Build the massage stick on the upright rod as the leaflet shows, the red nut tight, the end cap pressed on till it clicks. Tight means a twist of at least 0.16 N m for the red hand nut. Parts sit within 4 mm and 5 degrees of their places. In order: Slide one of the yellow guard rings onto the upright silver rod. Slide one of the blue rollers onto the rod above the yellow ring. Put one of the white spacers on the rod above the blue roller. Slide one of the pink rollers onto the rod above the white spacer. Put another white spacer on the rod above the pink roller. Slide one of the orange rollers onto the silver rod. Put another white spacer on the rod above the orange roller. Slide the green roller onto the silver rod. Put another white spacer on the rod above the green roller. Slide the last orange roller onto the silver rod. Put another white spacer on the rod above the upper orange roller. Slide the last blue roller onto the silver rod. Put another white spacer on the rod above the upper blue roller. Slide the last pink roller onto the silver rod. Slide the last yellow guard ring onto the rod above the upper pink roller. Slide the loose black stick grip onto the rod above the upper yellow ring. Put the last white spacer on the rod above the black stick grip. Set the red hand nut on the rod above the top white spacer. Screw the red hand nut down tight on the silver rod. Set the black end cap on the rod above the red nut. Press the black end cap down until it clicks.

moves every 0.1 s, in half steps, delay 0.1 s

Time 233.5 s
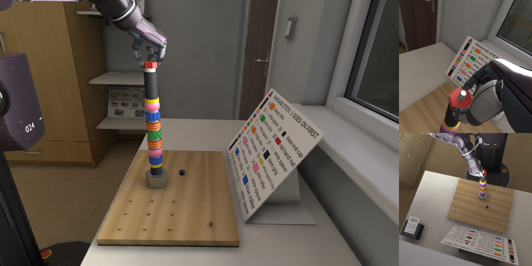C524 R472520401485591540594500534015t510519604i513558605m506536559r492533553l482533548e435490312

R496500502500538500500t507521494m500500497r500500498l500500498
R496500502498538499500e477464523
R496500502498538499500t509520495m500500497r500500498l500501498
R496500502500538500500
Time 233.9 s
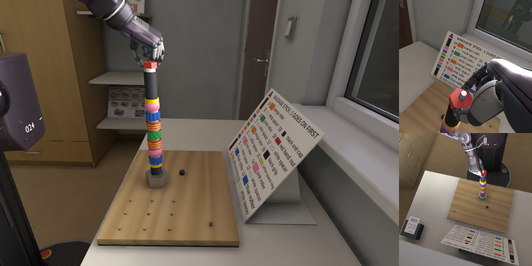C524 R472519401495591542600500510015t508520604i514558605m506536555r492533550l482533546e431484315

R496500502500540500500
R497500500500534500500t511520495i501479493m500501499r499501499l500501498
hold
Rt512520495
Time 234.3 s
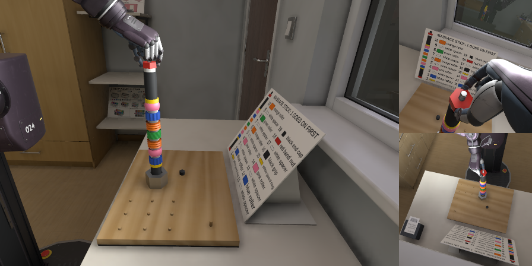C524 R472519401506591542599501486015t507520604i514558605m506537553r492534549l482534544e428478320

hold
Rt514521494i502479493r500501499
Rt512517496i502483495
Rt504506499i500493498
Rt500499500i500501500r500499501
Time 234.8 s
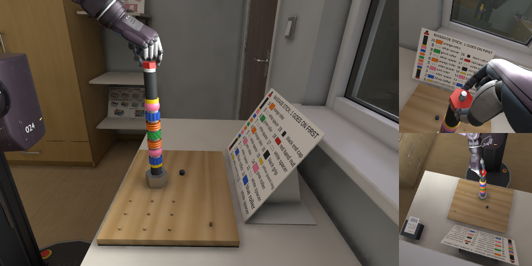C524 R472519401506591542599501484016t507519604i514559606m506537553r491535547l482535543e428478320

Rt500497500i500503500
Rt500495500i500505500
Rt503492501i500509500m500499504r500500502l500499501
Rt504493501i499507500m500499506r500501504l500498504
Rt504496501i499504500m500499506l500499503
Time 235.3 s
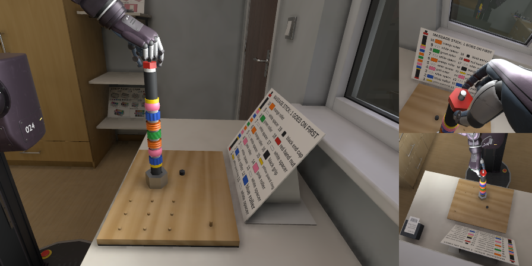C524 R472520401507591542599501483023t507514604i514564606m506537553r492534549l482535543e428478321

Rt503499500m500500505r500500503l500500504
Rm499500504l501500503
Rr500500502l501499503
R495494489r500500502l501499502
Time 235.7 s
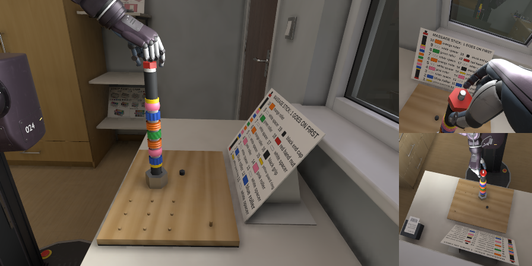C524 R472520401507591542599501483029t512511604i513568606m506536561r492534553l482534547e428478321

R494488471t501505500i500495500r500500503l500499502
R495490452500496500500l500500501
R496500443500490500500i500495500
R505522447498478499500t500504500i500495500
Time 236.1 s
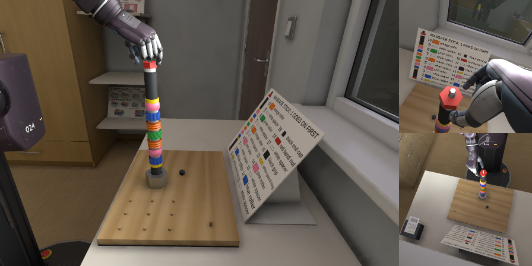C524 R471518396507591542599500484024t512514604i513565606m505536562r492534555l482532550e426480316

R517542463498470499500t500501500i500497499e518570439
R525560481500462500500t501507499i501491498m500500499r500500499l500500499e530572455
R529566494500460500500t500501500i500497500m500501500l501500500
R531570505500460500500t501508499i501491499m500501499r500500498l500500499
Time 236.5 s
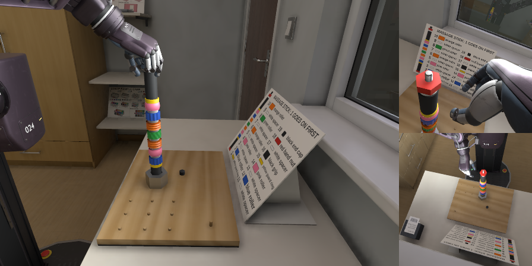C524 R474525387499591542600500502018t513517604i513560605m505536562r492534556l482533550e428492304

R531572512500460500500t499499501i499503501m500500501r500499500l500500501
R532574518500460500500r500500501
R531576519500460500500
R531576522500460500500
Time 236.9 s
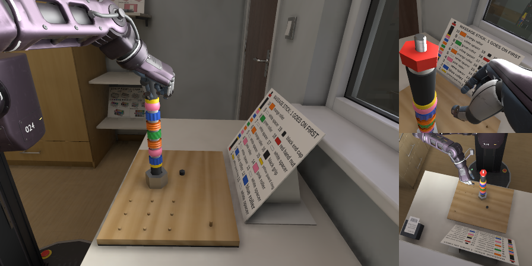C524 R479539389487591540596500529014t513520605i513558605m505536562r492534555l482533550e435502302

R532576525500460500500e541540519
R530576526501460498500
R526576528501460498500
R522576531500460500500
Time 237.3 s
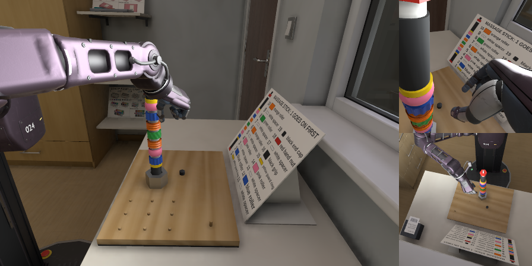C524 R485554393477591535584501554017t512519605i513560605m505536562r492534556l482533550e443511306

R522578535502460501500
R521584539503460502500
R519590545503460502500
R521594549503462502500e545578568
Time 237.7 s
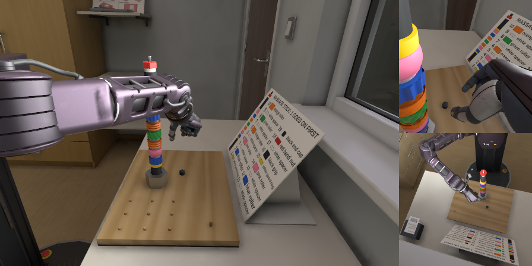C524 R490570399467590529566501575017t512519605i513560606m505536562r492534556l482533550e453523314

R523598551502462501500e539578579
R523596548502464501500e533576585
R517590542502468501500e524570583
R510570531502478501500
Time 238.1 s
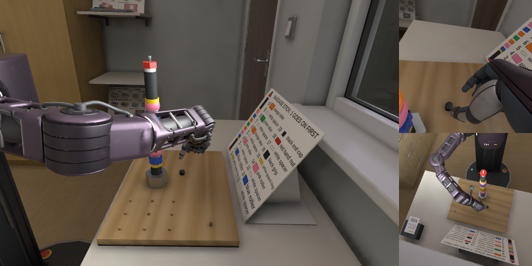C524 R494589408458588520545501589017t512519605i513560605m505536562r492534556l482533550e461539329

R502550521501486498500
R499526509
R498510503
R499500502
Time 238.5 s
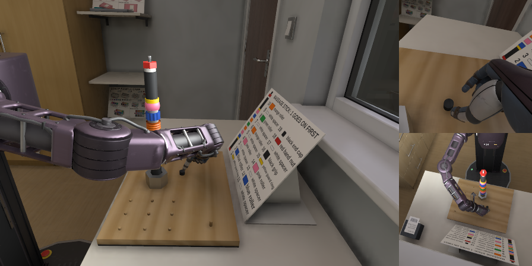C524 R495600413456588516534500594017t512519605i513560606m505536562r492534556l482533550e463547338

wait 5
R497498500
hold
hold
R499498502
hold
R495506504t500505499i500496499
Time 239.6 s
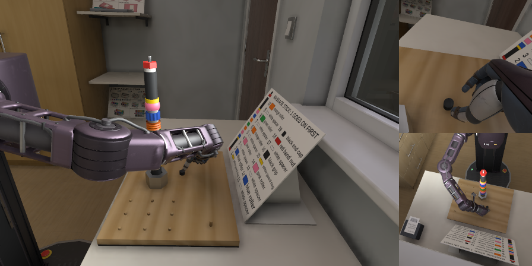C524 R496600412456588516535500594017t512519605i513560605m505536562r492534556l482533550e463547338

R485522507t501507499i501494499m500500498r500500498l500500498
R479534509t500504499i500497499m500501500r500500499l500500499
R479536509t500499500i500501500
R483530507t500503501i500498501r500500501l500500501
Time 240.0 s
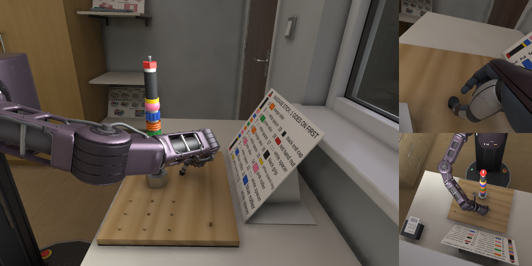C524 R493604414456588516535500594010t513524604i513556605m505536561r492534555l482533549e462549338

R489518505t500503501i500498501m500500501
R493506503t500504500i500496500
Rt500506500i500494500
Rt500506500
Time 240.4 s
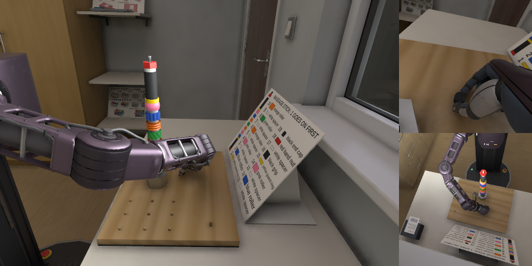C524 R491608414456588516535500594007t513526605i513555605m505537562r492534555l482533550e462551338

R499500502t500503499i500498499
Rt500505498i500496498m500500498r500500498l501500498
R499498502m500500497
R499484502t500507498i501493498r500500497
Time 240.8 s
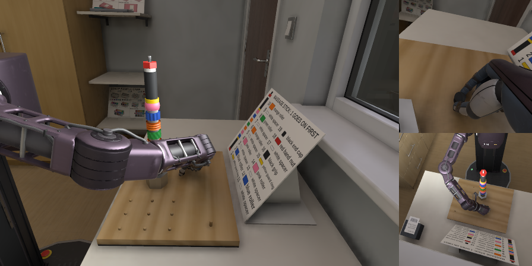C524 R491608414456588516535500594005t513527605i513554605m505537562r492534555l482533549e462551338

R497464500m500500497l500500498
R499434494499504502500
R502408487500510503500i501494499m500500498r500501498e502440470
R505390479500516503500
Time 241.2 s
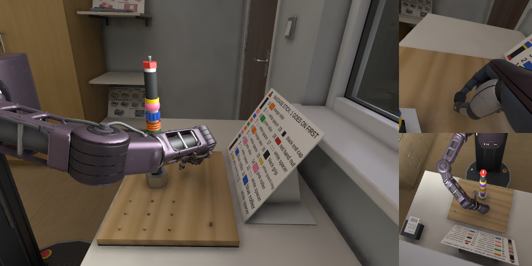C524 R492599414456588517536501593005t512527605i513553605m505537558r492534552l482533547e462548336

R506386475500520503500
R506384470500522503500
R506384470502524504500e481434455
R505382472502524501500e479428461
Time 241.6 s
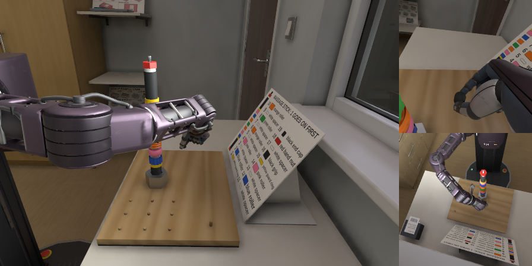C524 R493577408457587523548501587005t512527605i513553606m505537558r492535551l482533547e460535327

R505382476502524501500e477432467
R503384478500522500500e477434474
R502382480498522499500
R498382482498520499500
